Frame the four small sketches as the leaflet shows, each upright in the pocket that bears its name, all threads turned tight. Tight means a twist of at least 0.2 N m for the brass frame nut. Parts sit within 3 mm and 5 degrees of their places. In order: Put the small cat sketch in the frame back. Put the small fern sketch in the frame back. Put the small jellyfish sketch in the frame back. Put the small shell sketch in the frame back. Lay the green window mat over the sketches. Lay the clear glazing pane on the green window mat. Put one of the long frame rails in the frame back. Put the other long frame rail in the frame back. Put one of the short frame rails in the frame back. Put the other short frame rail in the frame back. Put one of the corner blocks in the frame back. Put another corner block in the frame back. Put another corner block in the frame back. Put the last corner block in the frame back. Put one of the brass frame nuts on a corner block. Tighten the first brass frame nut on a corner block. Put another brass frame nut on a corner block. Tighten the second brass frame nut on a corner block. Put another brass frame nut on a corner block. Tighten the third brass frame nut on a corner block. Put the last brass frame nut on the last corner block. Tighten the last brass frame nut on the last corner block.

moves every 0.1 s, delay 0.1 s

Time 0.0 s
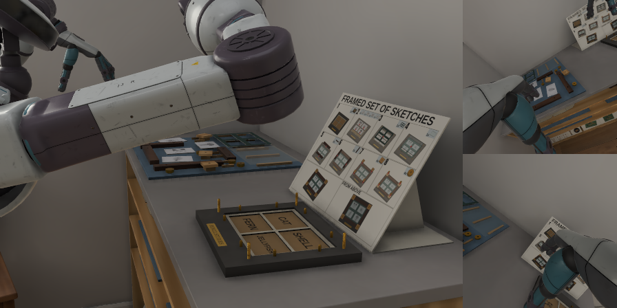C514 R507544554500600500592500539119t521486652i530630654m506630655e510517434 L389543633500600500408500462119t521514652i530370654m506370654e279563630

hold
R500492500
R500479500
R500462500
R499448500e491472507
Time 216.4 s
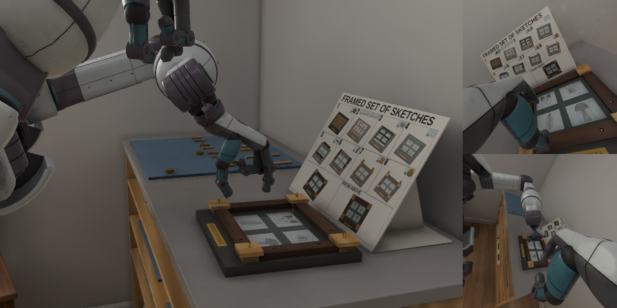C514 R476512419500600500537500593016t524532633i526584635m508555593e433545334 L506583511501600499412500453040t523481644i522396654m508446593e453518610

L498499564501490501500t501493490i502509485e469503544
L498500563501490500500t500494496i502508485e467504543
L498500562501491500500i502509490e465502540
L498500563501491500500i500501500m500500499e463502538
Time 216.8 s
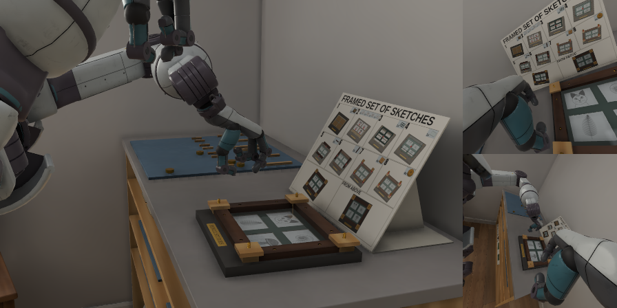C514 R476512419500600500537500593016t524532633i526584635m508555593e433545334 L505583539501600499419500441025t524472634i524409636m508446593e438520629

L498500563500491500500t501496499i500501502m500500497e462504535
L499500563500491500500t500503500i500502499m500499500e462505532
L499500563501491500500t500501500i500502497m500500501e463507529
L499500563501490500500t500501500i501501497e463507527
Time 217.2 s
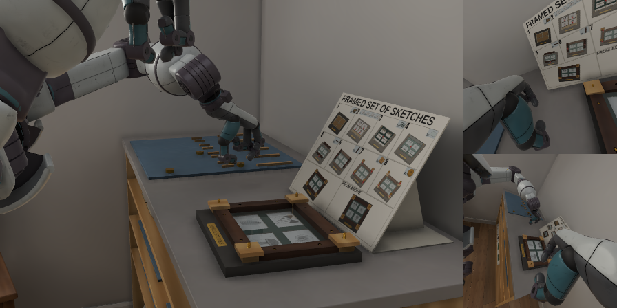C514 R476512419500600500537500593016t524532633i526584635m508555593e433545334 L505583566501600499428500431024t524473633i525411636m508446593e421522644

L499500563501490500500t500501500i500502499e464507524
L500500563501491500500t501498499i501505499m500500498e464507522
L500500563501491500500t500499500i500501500m501500500e466507519
L501500563501491500500t500497500i500501500e468505516
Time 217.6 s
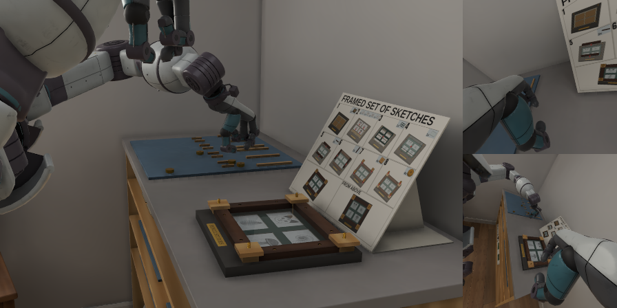C514 R476512419500600500537500593016t524532633i526584635m508555593e433545335 L504583593501600500438500421021t524471633i525414635m508446592e405526653

L502500562501491500500t500500501i500498501m500500501e470504514
L502501561501491500500e474507512
L502505557501491500500t500501500i500499500e478508510
L501512551501492499500e482510508
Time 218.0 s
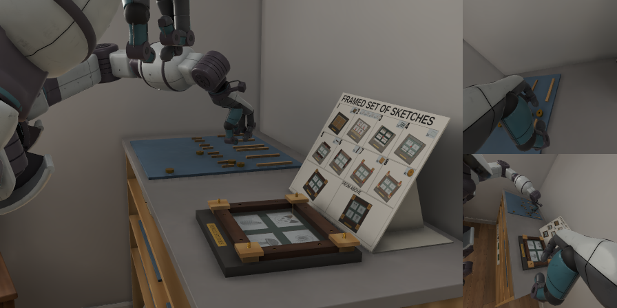C514 R476512419500600500537500593016t524532633i526584635m508555593e433545334 L505583620501600500449500414022t524471634i525412635m509446593e394528658

L501523535501495499500e488511506
L501530519501497500500
L501531507
L500528502
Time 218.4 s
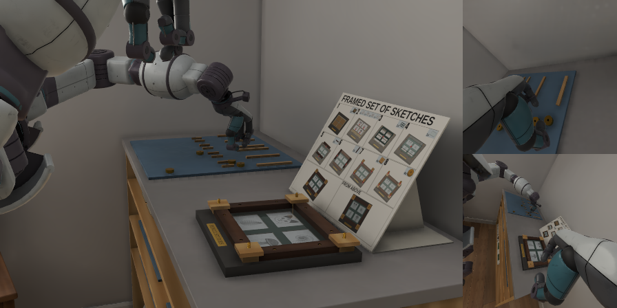C514 R476512419500600500537500593016t524532633i526584635m508555593e433545334 L505595630500600500454501411022t524471633i525412635m508446593e391534660

L500516500500500499500
hold
L500500499
hold
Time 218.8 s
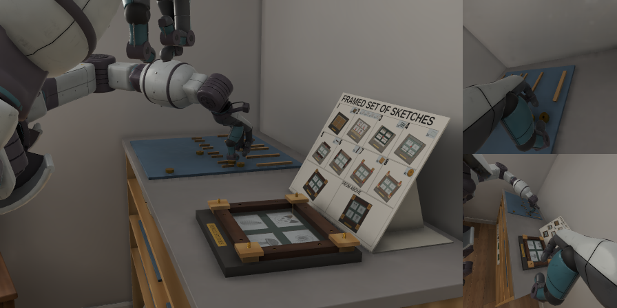C514 R476512419500600500537500593016t524532633i526584635m508555593e433545334 L505599630501600500454501411022t524471633i525412635m508446593e391536660

hold
hold
L500504500
L500511500
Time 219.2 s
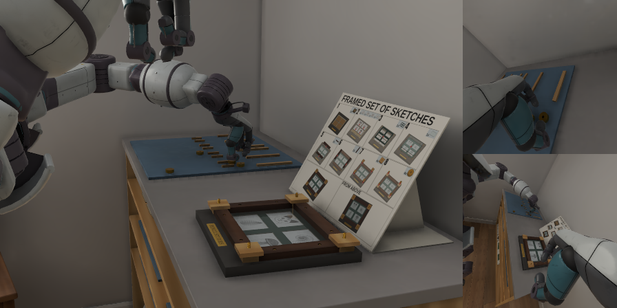C514 R476512419500600500537500593016t524532633i526584635m508555593e433545334 L505599630501600500454501411022t524471633i525412635m508446593e391536660

L500516500
L500516501
L500509501
L500502500
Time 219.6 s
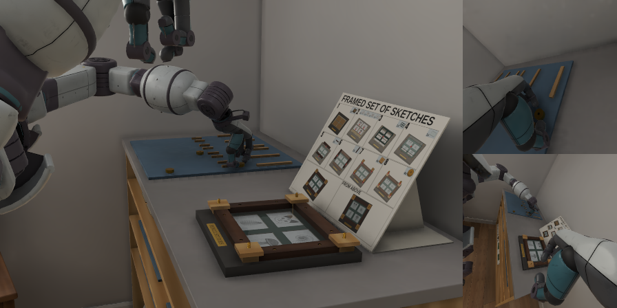C514 R476512419500600500537500593016t524532633i526584635m508555593e433545334 L505605630501600500454501411022t524471633i525412635m508446593e391539661

Lt500497500i500503500
Lt500493500i501507500
Lt500490500i501510500
Lt500491500i501510500
